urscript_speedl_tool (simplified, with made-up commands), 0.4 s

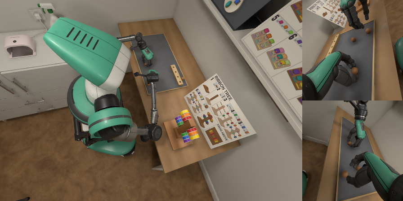R 102 907 600, 0 100 2, 15 -2 99, 34, tips 15 23 124, 23 71 125, 7 71 125, -10 40 66, -22 39 59. L 81 954 793, -1 100 0, -79 -1 61, 28, tips 15 -25 124, 24 -68 126, 6 -68 125, -10 -43 56, -22 -42 51. Base. Camera 1783, 12 90 43, 99 -13 0

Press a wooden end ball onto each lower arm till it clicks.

right: speedl(in_tool([0.000, 0.000, 0.000, 0.00, 0.00, 0.00]), a=5)
right: rq_move(166)
right: set_thumb([0.000, 0.000, 0.000])
right: set_index([0.000, 0.000, 0.000])
right: set_middle([0.000, 0.000, 0.000])
right: set_ring([0.000, 0.000, 0.000])
right: set_little([0.000, 0.000, 0.000])
left: speedl(in_tool([0.000, 0.000, 0.000, 0.00, 0.00, 0.00]), a=5)
left: rq_move(165)
left: set_thumb([0.000, 0.000, 0.000])
left: set_index([0.000, -0.002, 0.000])
left: set_middle([0.000, -0.002, 0.000])
left: set_ring([0.001, 0.006, 0.017])
left: set_little([0.000, 0.006, 0.013])
set_base([0.000, 0.000, 0.000])
